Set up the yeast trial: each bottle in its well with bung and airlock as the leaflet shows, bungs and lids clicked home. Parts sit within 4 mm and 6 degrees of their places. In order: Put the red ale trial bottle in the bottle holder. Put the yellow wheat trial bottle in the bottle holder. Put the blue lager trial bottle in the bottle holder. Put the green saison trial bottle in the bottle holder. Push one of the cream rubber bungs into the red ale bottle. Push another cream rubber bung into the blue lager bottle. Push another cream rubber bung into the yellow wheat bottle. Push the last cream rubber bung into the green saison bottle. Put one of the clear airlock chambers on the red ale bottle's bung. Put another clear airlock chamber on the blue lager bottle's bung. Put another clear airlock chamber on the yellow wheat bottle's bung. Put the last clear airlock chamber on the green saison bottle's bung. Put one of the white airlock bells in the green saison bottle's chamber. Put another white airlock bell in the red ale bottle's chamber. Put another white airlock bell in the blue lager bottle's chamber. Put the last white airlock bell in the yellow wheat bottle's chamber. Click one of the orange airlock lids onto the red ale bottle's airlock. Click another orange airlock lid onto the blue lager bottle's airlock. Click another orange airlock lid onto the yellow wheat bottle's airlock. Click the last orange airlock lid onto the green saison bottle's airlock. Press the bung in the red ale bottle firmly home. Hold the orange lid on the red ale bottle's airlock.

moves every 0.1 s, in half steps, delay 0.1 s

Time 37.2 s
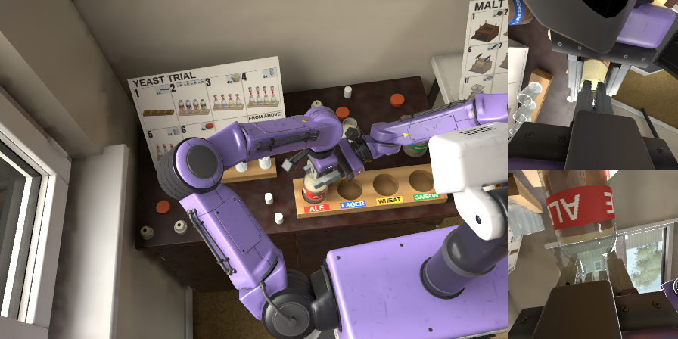C561 R505763379410522463538503408039e620703382 L510760381498600502538502407008e453665337

hold
hold
R509540492 L509540492
R512542493 L511540491
R510542487 L510540487
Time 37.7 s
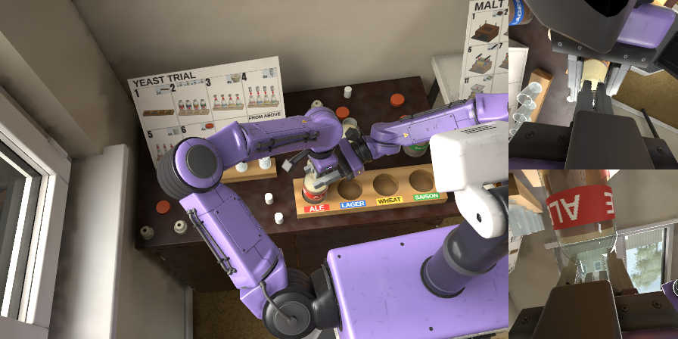C561 R505763379410523463538503408039e620703382 L510760381498600502538503407008e452665337

R507542484 L506540482
R508542488 L507540486
R513542494 L512540493
R516540500 L516540500
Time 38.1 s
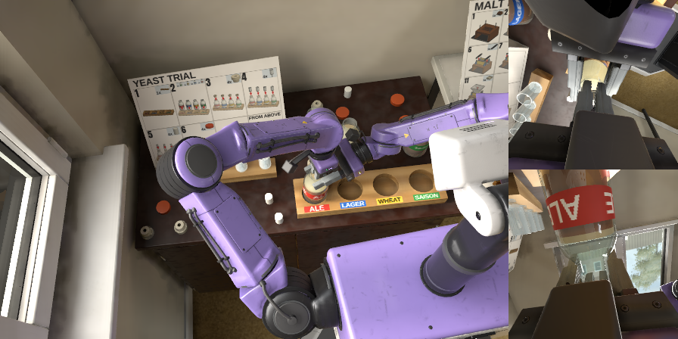C561 R505763378410523464538504408039e621703382 L510760380498600503537503407008e452664337

R518540503 L519540505
R516540500 L514540501
R508540494 L508540494
R501540486 L501538486
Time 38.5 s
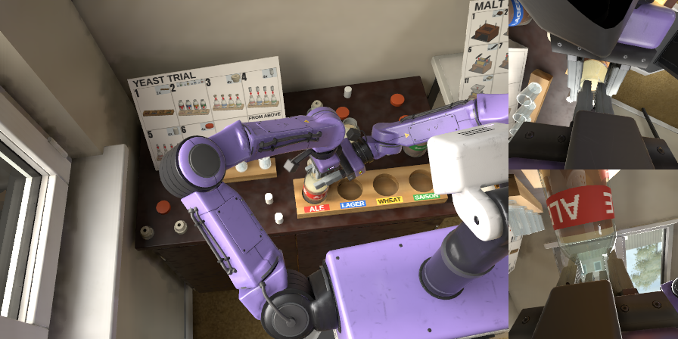C561 R506764379410523463538503408040e621703382 L511760381498600502537503407008e454664338

R499540483 L497538481
R503540487 L500538487e488520505
R506540495 L506538495
R511540501 L510538502
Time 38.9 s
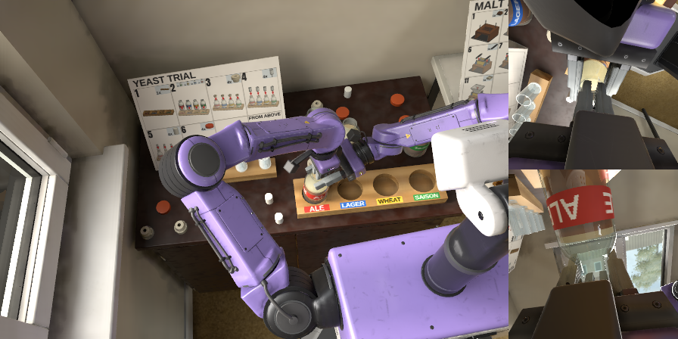C561 R506764378410523464538504407040e621703382 L511760380498600503537503407008e453665337

R514540504 L512538505
R508540501 L508538501
R503540495 L503538495
hold
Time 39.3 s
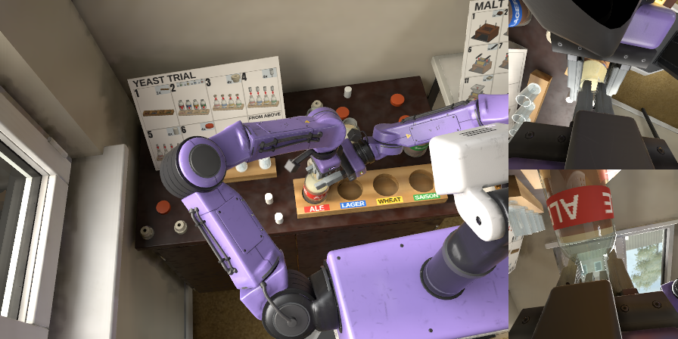C561 R506764379410523464538504407040e621704382 L512760380498600502537503407008e454665338

R502540493
hold
hold
R502540496 L500538497
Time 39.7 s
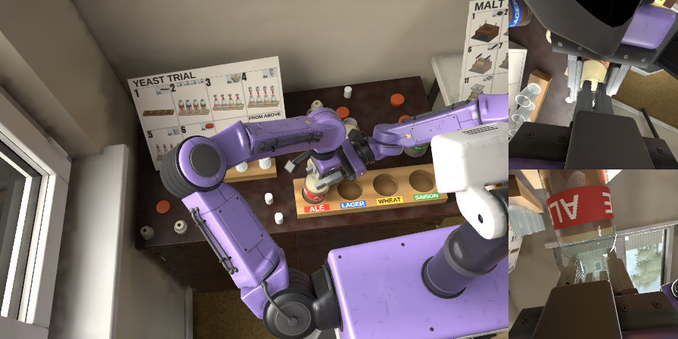C561 R506764378409523464538504407040e621704382 L512760380498600502537503407008e453665338

R499540498 L497538500
R497540500 L496538501
R494540500 L493538501
R488540492 L485538492
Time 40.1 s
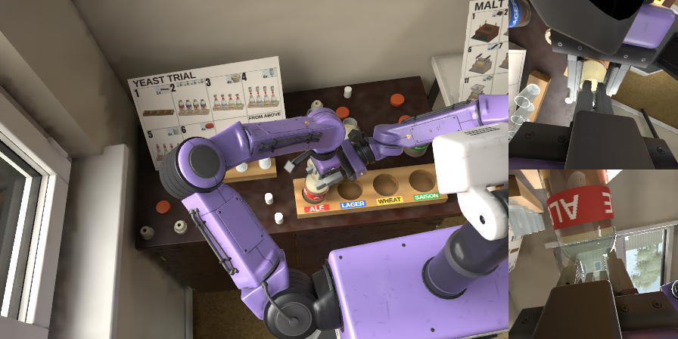C561 R506764378409523464538505407040e621704382 L512760380499600502537502407008e453665338

R483540486 L480538485
R488540492 L486538493
R497540503 L494538505
R507540515 L504538517
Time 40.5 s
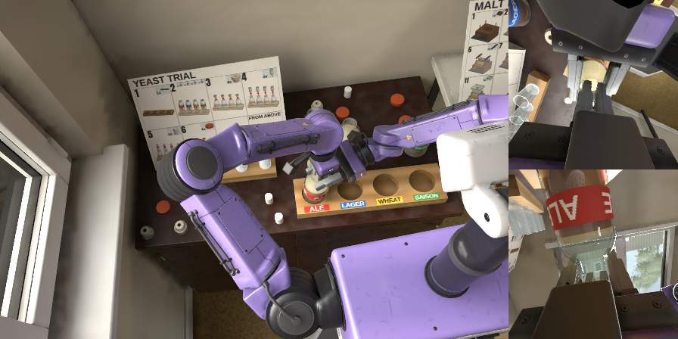C561 R506764378409523465537505407040e621704382 L511760379500600503537502407008e451665336

R510540521 L509538524
R503540513 L503538516
R494540500 L491538502
R485540489 L483538489e481512493
